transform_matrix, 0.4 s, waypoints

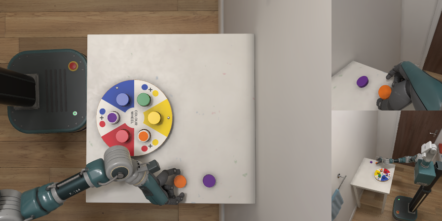R 593 -355 32, 66 10 -74, 14 -99 0, 35, tips 15 13 124, 15 81 125, 6 44 74, -10 40 66, -21 39 60. Camera 589 -172 1052, -2 3 -100, 100 -4 -3
matrix: 0.737 0.139 0.662 0.593 0.101 -0.990 0.095 -0.355 0.668 -0.004 -0.744 0.032; gripper: 0.035; thumb: 0.015 0.013 0.124; index: 0.015 0.081 0.125; middle: 0.006 0.044 0.074; ring: -0.010 0.040 0.066; little: -0.021 0.039 0.060

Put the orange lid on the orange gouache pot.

matrix: 0.739 0.130 0.662 0.593 0.094 -0.992 0.090 -0.355 0.668 -0.004 -0.744 0.017; gripper: 0.028; thumb: 0.015 0.018 0.124; index: 0.015 0.075 0.125; little: -0.021 0.039 0.059
